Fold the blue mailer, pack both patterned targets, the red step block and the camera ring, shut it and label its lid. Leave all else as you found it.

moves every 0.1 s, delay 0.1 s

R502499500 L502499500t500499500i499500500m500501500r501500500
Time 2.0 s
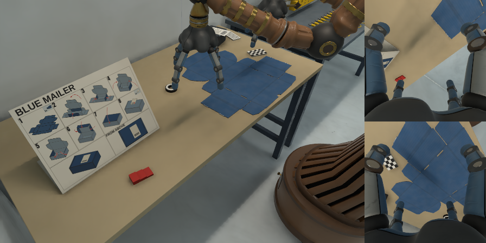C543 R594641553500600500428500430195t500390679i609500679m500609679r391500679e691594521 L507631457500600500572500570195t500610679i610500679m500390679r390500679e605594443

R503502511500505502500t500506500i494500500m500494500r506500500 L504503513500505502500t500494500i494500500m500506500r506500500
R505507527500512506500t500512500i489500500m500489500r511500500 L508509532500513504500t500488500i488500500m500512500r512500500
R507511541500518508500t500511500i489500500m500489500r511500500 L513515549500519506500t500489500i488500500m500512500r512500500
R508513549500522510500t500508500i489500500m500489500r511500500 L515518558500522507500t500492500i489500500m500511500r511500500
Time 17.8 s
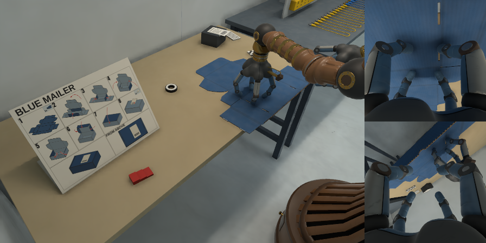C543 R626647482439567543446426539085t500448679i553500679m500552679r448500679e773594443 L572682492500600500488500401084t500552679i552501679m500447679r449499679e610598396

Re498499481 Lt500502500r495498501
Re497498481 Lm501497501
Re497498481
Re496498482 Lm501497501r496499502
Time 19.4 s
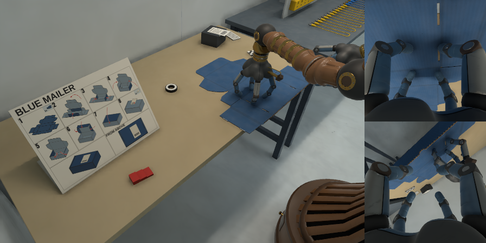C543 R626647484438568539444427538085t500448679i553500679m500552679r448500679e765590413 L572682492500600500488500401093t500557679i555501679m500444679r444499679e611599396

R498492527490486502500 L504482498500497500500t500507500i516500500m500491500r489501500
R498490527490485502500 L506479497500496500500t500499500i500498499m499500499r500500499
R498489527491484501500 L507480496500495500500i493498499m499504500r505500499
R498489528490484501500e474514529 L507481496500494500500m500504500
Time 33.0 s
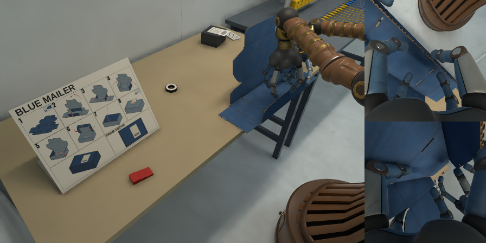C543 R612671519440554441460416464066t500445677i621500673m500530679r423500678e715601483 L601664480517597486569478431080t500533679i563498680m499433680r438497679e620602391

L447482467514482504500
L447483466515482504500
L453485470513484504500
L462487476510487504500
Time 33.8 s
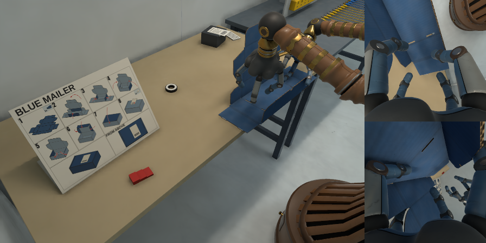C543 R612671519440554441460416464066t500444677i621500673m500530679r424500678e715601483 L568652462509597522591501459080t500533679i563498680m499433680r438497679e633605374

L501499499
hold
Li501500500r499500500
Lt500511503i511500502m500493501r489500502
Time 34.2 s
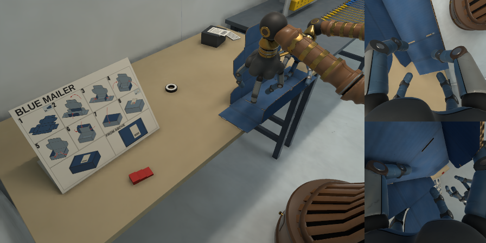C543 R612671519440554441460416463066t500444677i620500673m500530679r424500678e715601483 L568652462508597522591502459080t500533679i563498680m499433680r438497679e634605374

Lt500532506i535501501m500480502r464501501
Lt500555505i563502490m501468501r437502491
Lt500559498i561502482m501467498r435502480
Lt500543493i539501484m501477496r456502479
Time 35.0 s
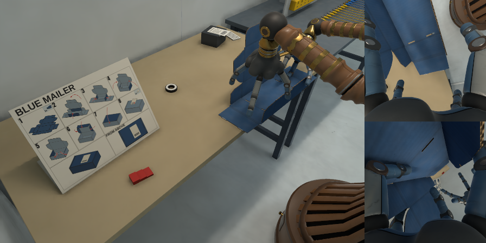C543 R612671519440554441460416464066t500444677i620500673m500530679r424500678e715601483 L568652462508597522591502459195t500610679i639500664m500390679r356500659e634605374

L499505501500501499500r499500499
L495522505499503498500
L491537508499505497500
L490543509500507497500i504500496
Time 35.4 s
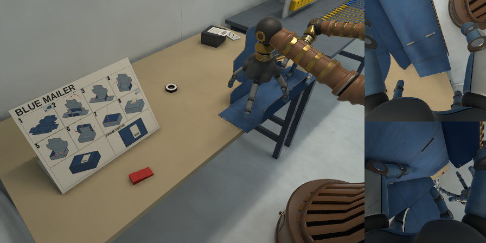C543 R612671519440554441460416463066t500444677i620500673m500530679r424500678e715601483 L567659464511597520590499456195t500610679i643500660m500390679r354500658e632605375

L491538508500510498500
L496523506501514501500
L501509504503517503500
L503503503504517504500i504500496
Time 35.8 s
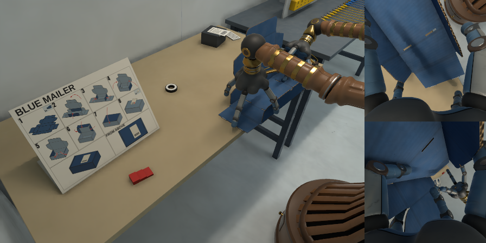C543 R612671519440554441460416464066t500444677i620500673m500530679r424500678e715601483 L564672467516597519580498440195t500610679i643500660m500390679r354500658e625604378

L503502502503515504500
L501501501501508502500i503500497
hold
L500500500
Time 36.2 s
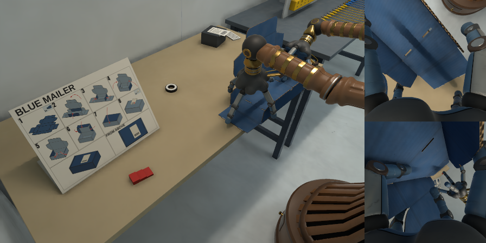C543 R612671519440554441460416463066t500444677i620500673m500530679r424500678e715601483 L564673468516597519568503427195t500610679i643500660m500390679r354500658e625604378

L501500500
Li503500497
Lt500498500m500501500
Lt500493500m500507500
L501500501t500488500i504500496m500512500
L502500502t500489500m500511500
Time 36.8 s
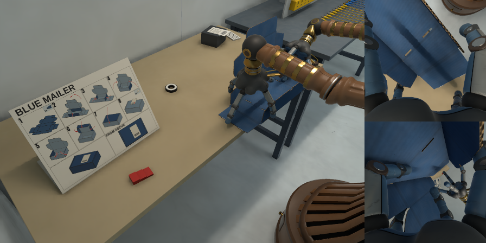C543 R612671519440554441460416463066t500444677i620500673m500530679r424500678e715601483 L565673468515597519569503427190t500605679i641500662m500395679r354500658e625604379

Lt500491500m500511500
L502499501t500494500m500511500
L502499501t500495500m500511500
Lt500494500m500499500
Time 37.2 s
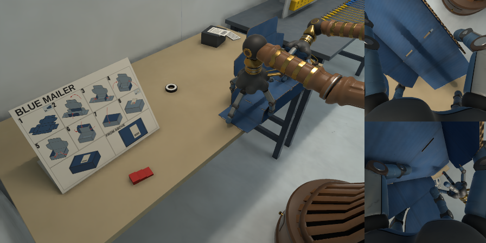C543 R612671519440554441460416463066t500444677i620500673m500530679r425500678e715601483 L565673468515597519569503428164t500593679i641500662m500409679r354500658e625604379

L502500501t500493500
Lt500502500m501502500
L502500501t500502500i504500497m501510500r502500502
L502499501t500498501i500501500m500515501r507500506
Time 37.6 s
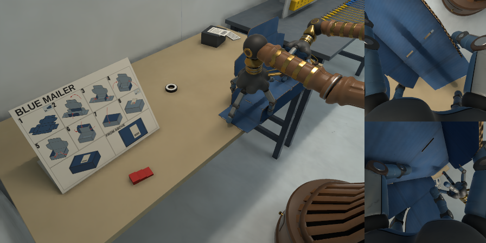C543 R612671519440554441460416463066t500444677i620500674m500530679r425500678e715601483 L566673469515597519569503427161t500589679i641500662m500408679r354500658e625604379

L502499501t500494501i495500504m500514501r508500506
L502500501i492500506r508500506
Rt500495502i509501495r507500500 L503500501t500491500i492500506m501511499r508500506
Rt500494503i514501492r509499500 L503500502t500491500i492500506m501510499r508500505
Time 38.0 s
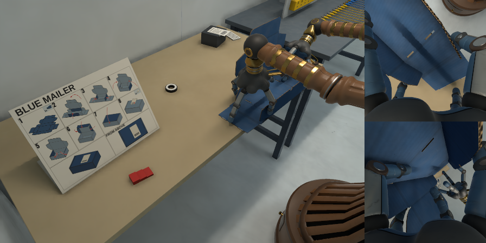C543 R612671519440554441460416463066t500444677i620500674m500530679r427500678e715601482 L566673469515597519569503428145t500586680i636500666m499421680r363500665e625604379

Rt500491503i514501491r510499499 Lt500490499i492500505m502511499r508500505
Rt500484504i505500497r511498499 L502499501t500490499m502511499r508500505
Rt500478504i497500502r512498499 L503499501t500490499m502511499r508500505
Rt500473503i494499504 Lt500490499i494500503m502511499r508500505
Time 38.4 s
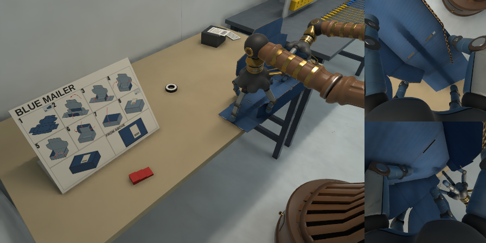C543 R612672519440554441460416463062t500448678i633501666m500530679r430502678e715601482 L567673470515597519569503428126t500576679i627500672m499431679r373500671e625604379

L502500502t500489499i493500504m502512499r509500504
L503499503t500490500i493500504m501512499r508500504
L505498504t500490500i495500502m501512499
L506497505t500490499m501511499
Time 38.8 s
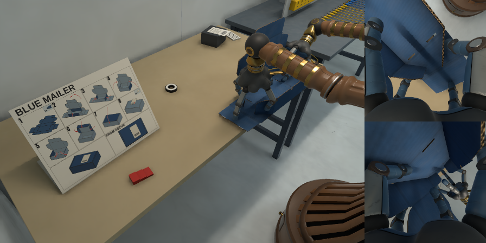C543 R612672519440554441460416463064t500446678i628500669m500530679r431500678e715601482 L568673471516597519569503428107t500567678i620500676m499440678r383500676e626604379

L507497506t500490499i498500501m502511499
L508497508t500490499i498500501m503510499
L509496509t500491499m504510498
L512495511499502502500t500492499m503510498
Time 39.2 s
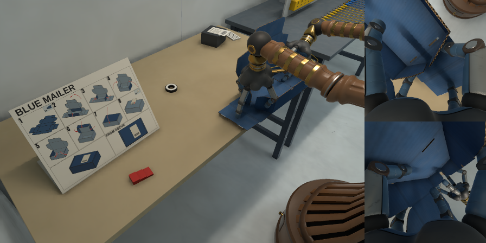C543 R612672519440554442460416463065t500446678i628500669m500530679r431500678e715601482 L570672473516597519570503428087t500557678i617500677m497451678r385500677e626604379

Rt500493501i499500501 L515495515498502503500t500492499i499500500m503509498
Rt500490501i498501501 L518497518498501503500t500493499m502508499
Rt500486501i497501502 L520499520497501504500t500494499m502506499
Rt500481502i494500503 L518504517t500495500m503505500
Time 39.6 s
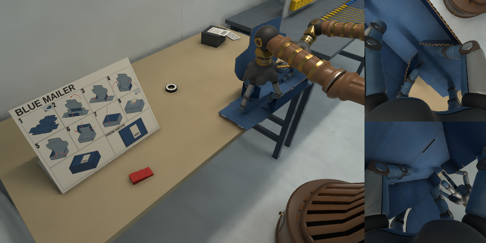C543 R612672519440554442460416464063t500447677i628501669m500530679r429501678e715601482 L576671479513598517569503428064t500547677i615500677m497463675r385500677e626604380

Rt500475503i493498503 L511509511t500496500m503504500
Rt500474503i493496503 L505508504499500501500t500496500m502503500
L502504501t500497500m501504500
Lt500497500
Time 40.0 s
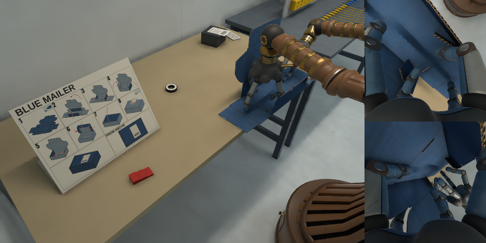C543 R612672519440554441460416463065t500445676i623500671m500530679r429500678e715601482 L580674483510598514568503427052t500541676i615500677m499469675r385500677e625604383

Lt500497500m500503500
Lt500497500m500503500
Lt500497500
Lt500497500
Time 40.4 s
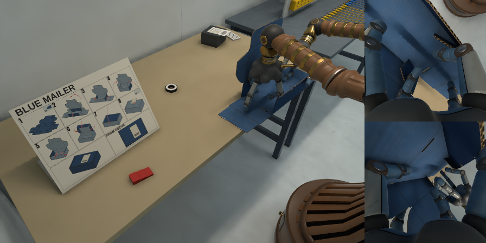C543 R612672519440554441460416463065t500445676i623500671m500530679r430500678e715601482 L580674483510598514568503427044t500537676i615500677m499473674r385500677e625604383

hold
Lm501498501
Lt500502501i501500500m501495502r499500499
Li504500498m501494502r496500498
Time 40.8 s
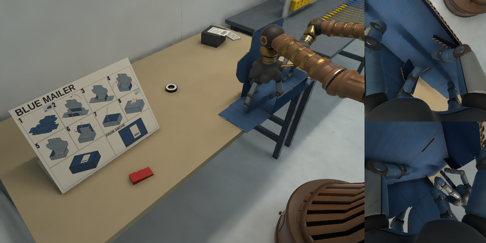C543 R612672519440554441460416463065t500445676i623500671m500530679r431500678e715601482 L580674483510598514568503427040t500534676i616500677m500474675r385500677e625604383

L498495497501500501500t500502502i506500497r493500497
L494486492502500502500t500503502i515500492m500493502r485500492
L486482482503499504500t500504502i520500488m500491503r477500486
L478487471504498506500t500504501i516500489m500491502r477500484
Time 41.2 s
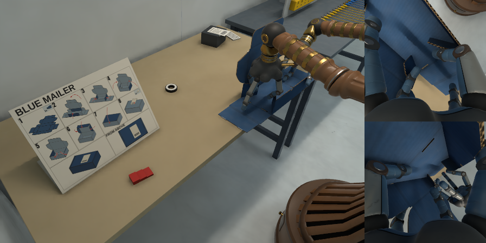C543 R612672519440554441460416463065t500445676i623500671m500530679r431500678e715601482 L578670481508598516568506427049t500536678i627500671m500468677r373500672e626604381

L476495463507494508500t500503501i515500488m500493502r486500489
L481501459511488509500i510500492m500497501r494500494
L487505456514484509500i506500495
L491507455515481509500i502500498e555494456
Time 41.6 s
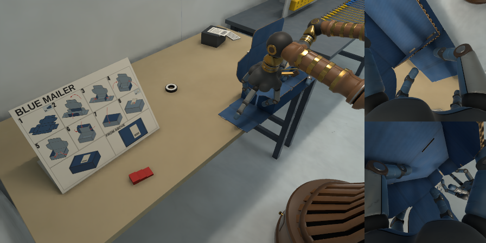C543 R612672519440554441460416463065t500445676i622500672m500530679r431500678e715601482 L569668467497596527574520436060t500540679i644500659m500460679r356500659e640605370

L493508454517479509500e551489450
L493509452518478510500e553483453
L493510450519477511500i501500500e553479457
L495509455518478510500e542480462
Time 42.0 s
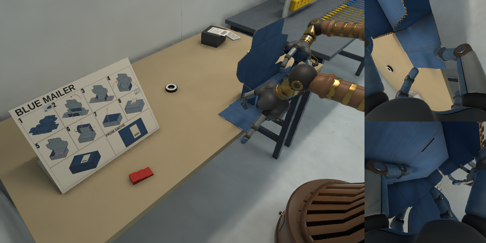C543 R612672519440554441460416463065t500445676i622499672m500530679r431499678e715601482 L564671446471583547585545473060t500540679i646500657m500460679r354500657e663601351

L496507463515482508500e531483473
L497504478509489506500e518489487
L499502492e508496496
hold
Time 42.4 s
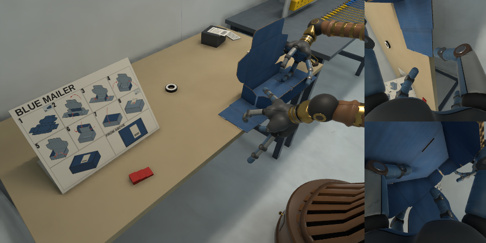C543 R612672519440554441460416463065t500445676i622500672m500530679r431499678e715600483 L562673433453571552583555500060t500540679i646500657m500460679r354500657e677594339

hold
hold
hold
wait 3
L497518496505497500500t500494500m500506500
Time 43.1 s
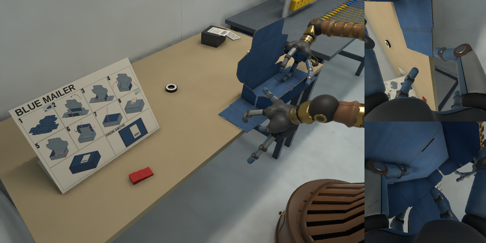C543 R612672519440554441460416463065t500445676i622499672m500530679r431499678e715601483 L562674433452571552583556501060t500540679i646500657m500460679r354500657e677594339

L494535493510494499500t500489500m500511500
L490531498509494499500t500496499m500506498r501500501
L486518506506496500500t500488495i497500503m500518493r503500503
L485506512503496499500t500496500i499500500m500504500r499500500
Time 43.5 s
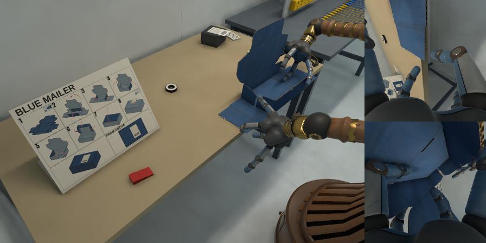C543 R612672519440554441460416463065t500445676i622499672m500530679r431499678e715601483 L558685433449565556583554513043t500532678i646500658m500469678r355500658e673595338

L487497513503495496500t500493498i499500501m500508497r502500502
L493488507504493492500t500504502i502500498m500495503r499500499
L499481501505491490500t500499500i501500499m500502500r501500500e507499508
L502473503503497491500t500492497i496500503m500512495r505500504
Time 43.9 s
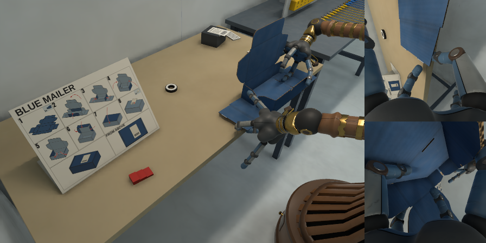C543 R612672519440554441460416463065t500445676i622499672m500530679r432500678e715601482 L554682437449566555586546524033t500528677i645500658m500475677r355500659e670598344

L504470510500505493500t500484492i494500505m500522488r508500506
L505473513497511498500t500503502i503500497m500494503r497500498
L505479513495515503500t500510505i504500496
L506486511495516506500t500513507
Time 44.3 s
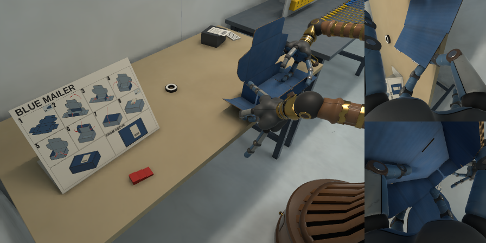C543 R612672519440554441460416464065t500445676i622499672m500530679r431499678e715600483 L556671440459570558590541515019t500521676i638500665m500483674r357500660e670597344

L507491510495516508500t500508504
L506493509495516509500
L506494509495516509500i506500495
L507494508495515509500t500501500
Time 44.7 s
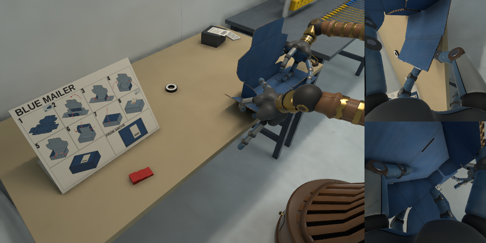C543 R612672519440554441460416464065t500445676i623499671m500530679r431499678e715601483 L558667445465570562585552490039t500531681i637500665m500473679r354500657e665598340

L507494508495515509500t500499499
L507495508495515510500i505500496
L509495509495514510500t500497499i505500496
L510496509495514510500t500497499i505500496m502500500
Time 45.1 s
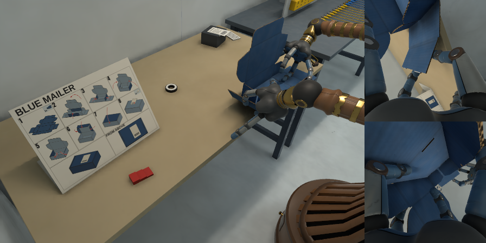C543 R612672519440554441460416463065t500445676i623499671m500530679r431499678e715601483 L562665448469570564571562467039t500531680i641500662m498472679r354500657e661598336

L510497509495514510500i504500496m503500500
L510497508495514511500
L510497508495515511500m503501500
L511498508495515511500
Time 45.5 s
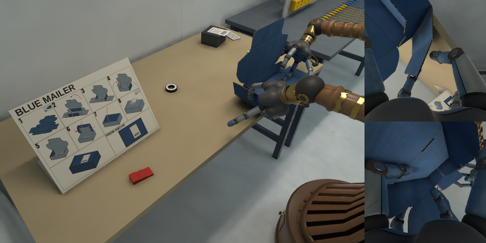C543 R612672519440554441460416463065t500445676i622499672m500530679r431499678e715601482 L566663452471570565551569448038t500528679i645500658m499470679r354500657e658597333

L511498509495514511500
L511497508494513512500
L512497508494512512500m502501499
L513497508495512512500
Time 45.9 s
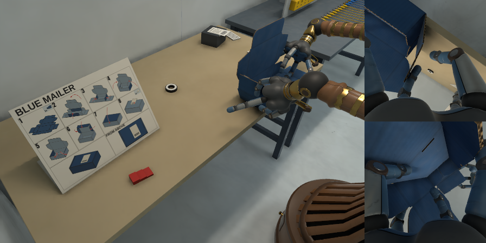C543 R612672519440554441460416463065t500445676i622499672m500530679r431499678e715601483 L570662456472571565526570434036t500528679i646500657m500472679r354500657e655597331

L513497509495512513500
L513496510493510514500m501500500
L514495512491508514500
L515496516491506514500
